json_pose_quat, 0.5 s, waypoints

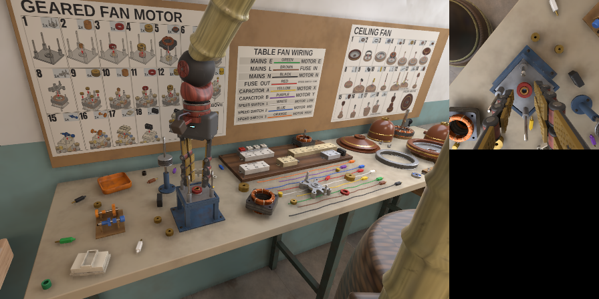R 393 433 122, -1 0 -100, 34 94 0, 33. Camera -174 368 459, 91 -1 -41, 1 -100 4
{"arm": {"position": [0.393, 0.433, 0.122], "rotation": [0.003, -0.174, -0.985, -0.001], "gripper": 0.033}}

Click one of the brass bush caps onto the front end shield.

{"arm": {"position": [0.399, 0.427, 0.205], "rotation": [0.002, -0.166, -0.986, -0.002], "gripper": 0.050}}
